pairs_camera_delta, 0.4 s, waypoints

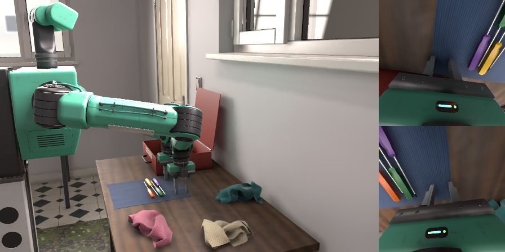R -33 277 1452, 1 97 23, 95 -9 31, 35. L -89 242 1603, 2 97 23, -94 9 -33, 35. Base. Camera 618, -2 -97 -23

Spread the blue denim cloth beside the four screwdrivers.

R: position x=-6 y=+3 z=-2 rotation rx=+0.2 ry=+0.0 rz=-0.2 grip=-12 | L: position x=-6 y=+2 z=-1 rotation rx=-0.4 ry=-0.1 rz=+0.3 grip=-11 | base forward=+0 left=+0 turn_left=+0.0
